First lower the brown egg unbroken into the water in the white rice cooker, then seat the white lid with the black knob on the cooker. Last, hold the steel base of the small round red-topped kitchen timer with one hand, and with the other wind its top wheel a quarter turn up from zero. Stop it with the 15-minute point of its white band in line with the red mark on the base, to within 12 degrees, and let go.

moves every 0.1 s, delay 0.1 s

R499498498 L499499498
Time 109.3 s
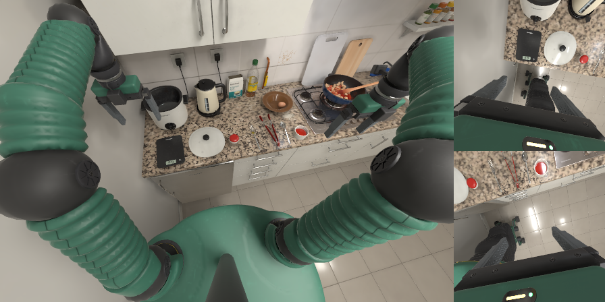C560 R603608330500600500599500516110e559543265 L426604341500600500599500517110e444548266 E490560

R499501498 L499501498
R499507499e500508501 L499507499e500509501
R499514499e501517501 L499514499e500518502
R499520499e501522501 L499521499e500522501
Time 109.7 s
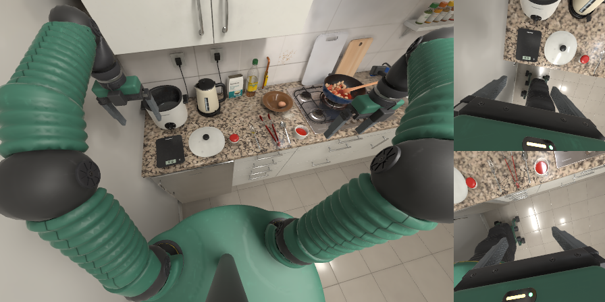C560 R603608330500600500599500516110e559541265 L426604341500600500599500517110e444547266 E490560

R500525499e500521500 L500526499e500521500
R500524499e500521501 L500524498e500521500
R500520498e500521501 L499519498e500521500
R499517498e500521500 L499517498e499521501
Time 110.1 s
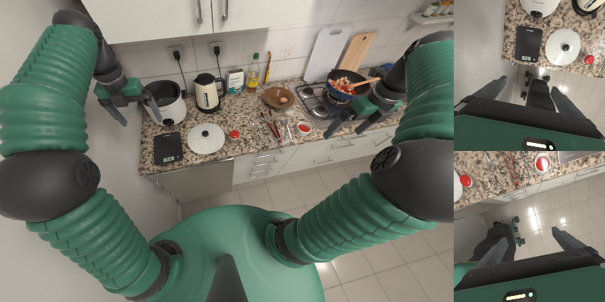C560 R603610329500600500599500516110e559542265 L426605341500600500599500517110e444547266 E490560

R499518498e500521500 L499519498e499521501
R499519499e500521501 L499520498e500522501
R499520499e500521501 L500520499e500522501
R499518499e500521500 L500519499e500522501
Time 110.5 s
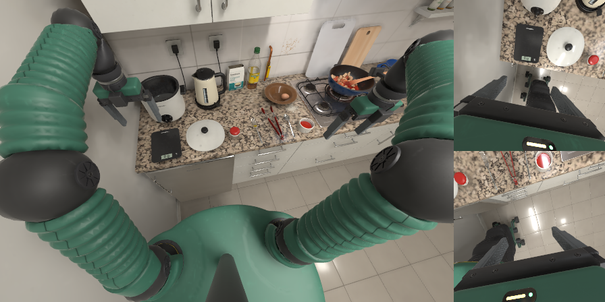C560 R603610330500600500599500516110e559543265 L426605341500600500599500517110e444548266 E490560

R500514498e501521500 L499515499e500522502
R500506498e501515501 L499507498e500516502
hold
R499499499
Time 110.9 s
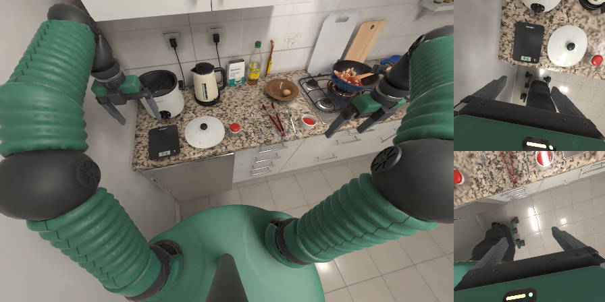C560 R603607329500600500599500516110e559543264 L426603341500600500599500517110e444548266 E490560

hold
hold
hold
B501498496
B504494486
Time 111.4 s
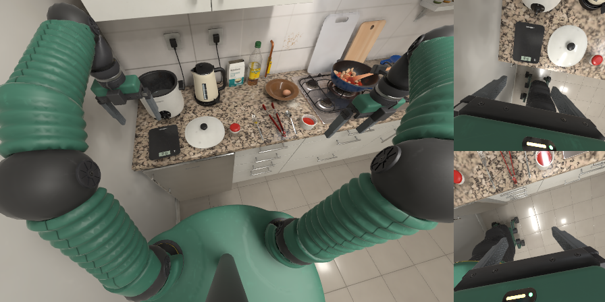C560 R603608330500600500599500516110e560543265 L426604341500600500599500517110e445548266 E490560

B508488474
B511483462
B513478451
B515473442
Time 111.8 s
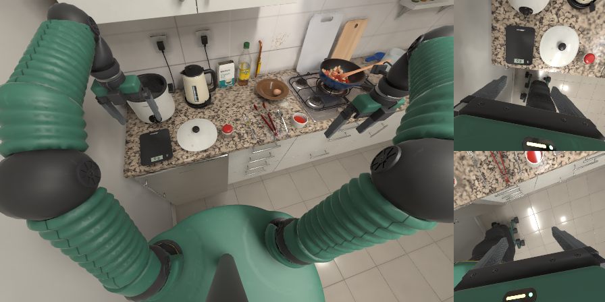C560 R604607330500600500599500516110e562543265 L427604341501600500599499517110e447548266 E490560

B518469434
B519468429
B519467426
B519466424
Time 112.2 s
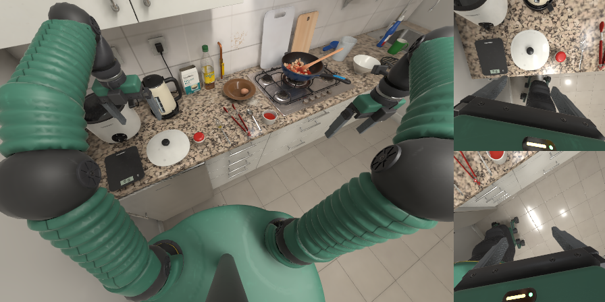C560 R603608329500600500599500516110e560543264 L427604341500600500599500517110e445548266 E490560

B520466425
B519468429
B517470435
B515474442
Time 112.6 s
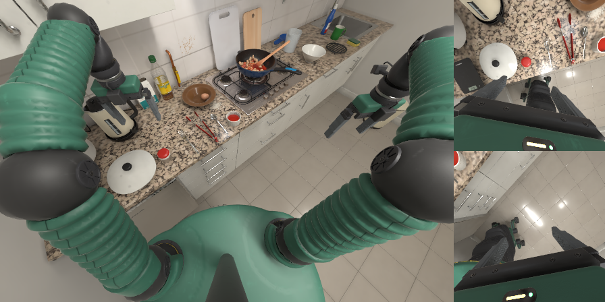C560 R603608329500600500599500516110e559543264 L426604341500600500599500517110e444548265 E490560

B513478451
B510483462
B507489475
B504495487
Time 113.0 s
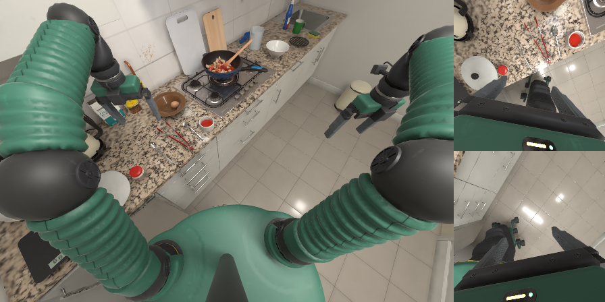C560 R602608329499600500599501516110e557543264 L425603341499600500599501517110e442548265 E490560

B503499493
B506502488
B512505476
B518508463
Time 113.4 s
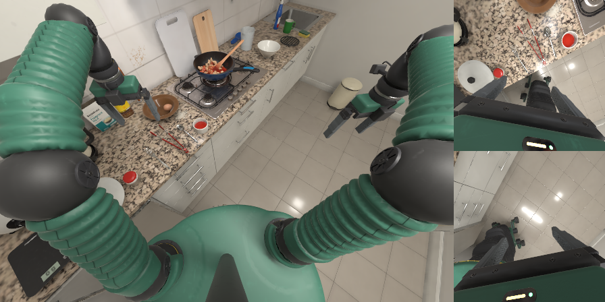C560 R602608330500600500599500516110e559543266 L425603341500600500599500517110e444548267 E490560

B523509452
B528510443
B532512435
B535513429
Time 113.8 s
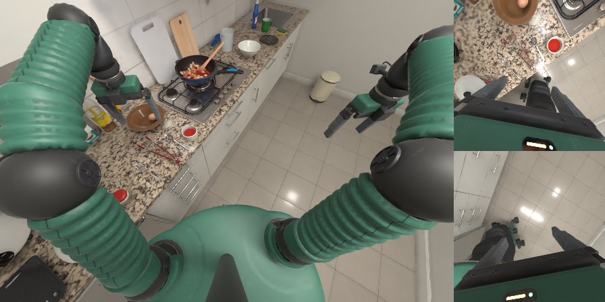C560 R603608330500600500599500516110e559543265 L426604341500600500599500517110e444548266 E490560

B537513426
B537513425
B536514426
B535513429
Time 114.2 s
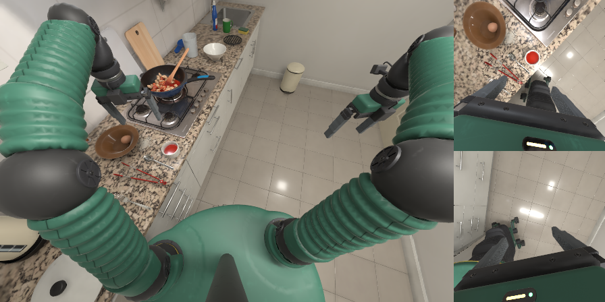C560 R603608330500600500599500516110e560543265 L426604341500600500599500517110e445548269 E490560

B533512434
B528510442
B523509451
B519507462
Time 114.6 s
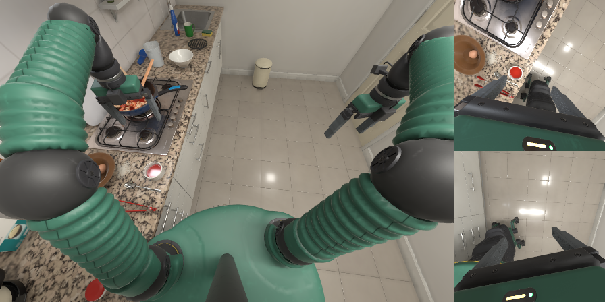C560 R603608329500600500599500516110e560543264 L426604341500600500599500517110e445548265 E490560

B513505474
B506503487
hold
hold
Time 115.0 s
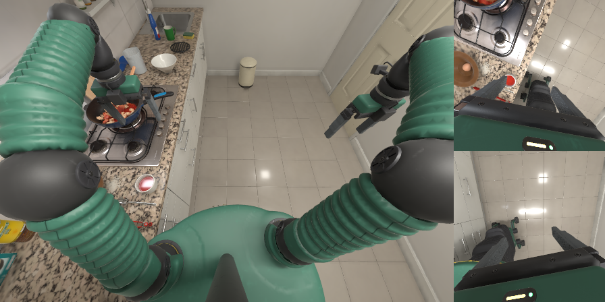C560 R603608329500600500599500516110e560543264 L426604341500600500599500517110e445548265 E490560

hold
hold
hold
hold
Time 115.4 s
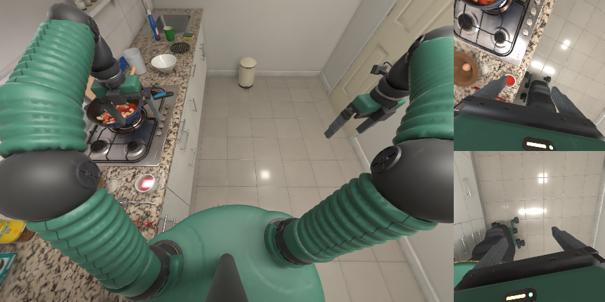C560 R603608330500600500599500516110e559543265 L426604341500600500599500517110e444548266 E490560

hold
hold
E507499
E526495
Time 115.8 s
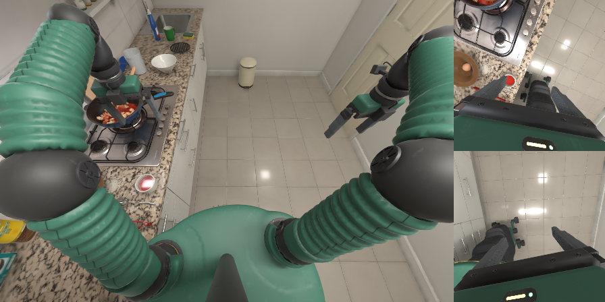C560 R604608329500600500599500516110e559543264 L427604341500600500599500516110e445548266 E491560

E553490
E584484
E612479
E635474
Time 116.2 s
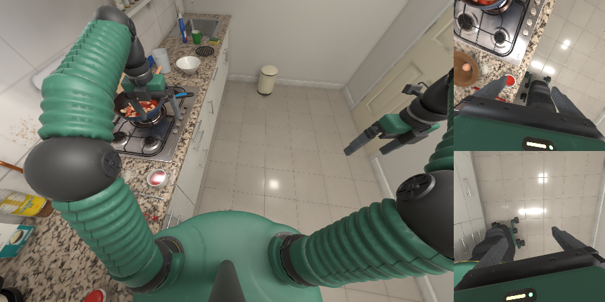C557 R623609301500600500600500492110e565543249 L455604356500600500600500492110e454549278 E505557

E651471
E660470
E661470
E654471
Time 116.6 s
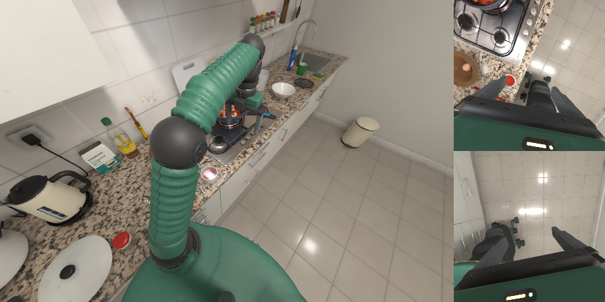C550 R639611210500600500574500432110e561546205 L539607357500600500574500433110e491551296 E542550

E639474
E618478
E590483
E557489
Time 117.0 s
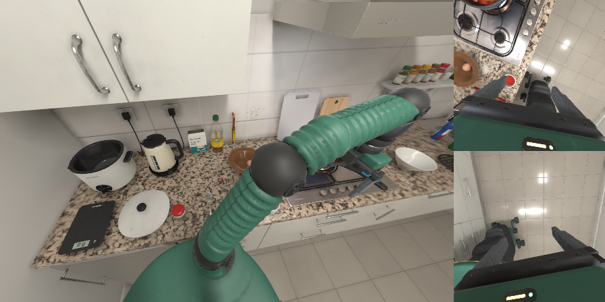C544 R604613135500600500523500403110e536548174 L603609312500600500523500403110e530553289 E577544

hold
hold
hold
hold
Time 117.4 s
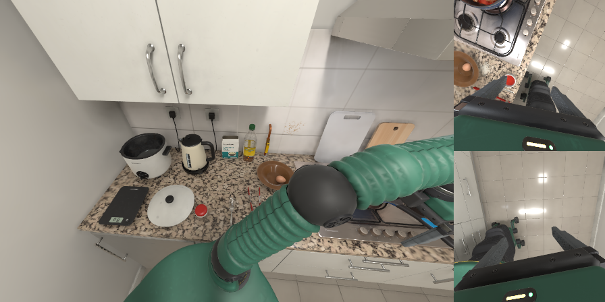C542 R589614121500600500509500400110e528548170 L614609297500600500509500400110e538554284 E585542

hold
hold
L498499502500500500460
L497503507500501501460
L495507514500503502460
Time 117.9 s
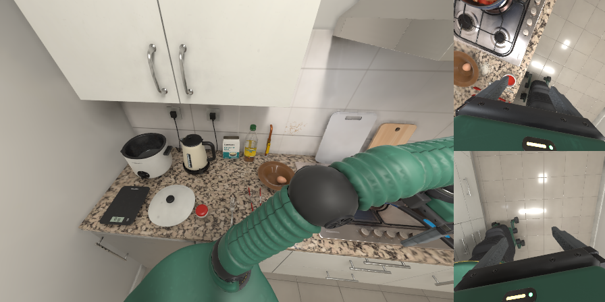C542 R589614121500600500509500400110e528548170 L614610297499600500508500400087e538554284 E585542

L492515525501505504467
L488521536502508506500
L485528547502510507500
L483532554502511508500
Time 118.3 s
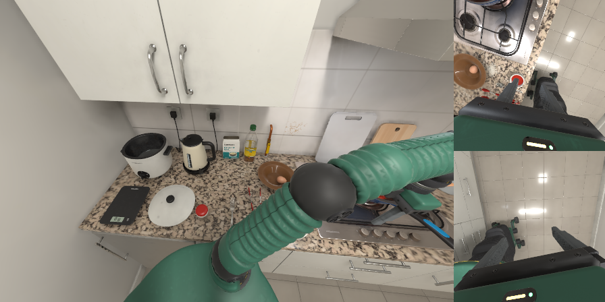C542 R589614121500600500509500400110e528548170 L609621314490599503495503400054e540556288 E585542

L482534557503512509500
L483534557503512509500
L483534556503512509500
L483533556503512509500
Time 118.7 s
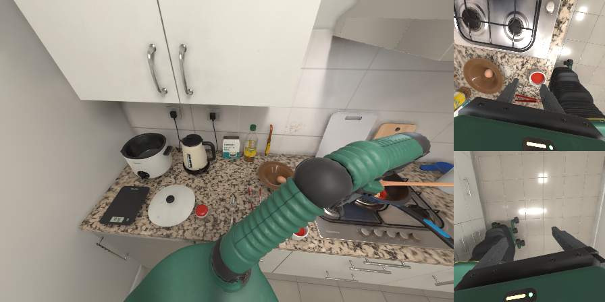C542 R589614121500600500509500400110e527548169 L602636338477597509477504403054e546561296 E585542

L483533556503512509500
L483533557503512509500
L483533557503512508500
L483533557504512508500
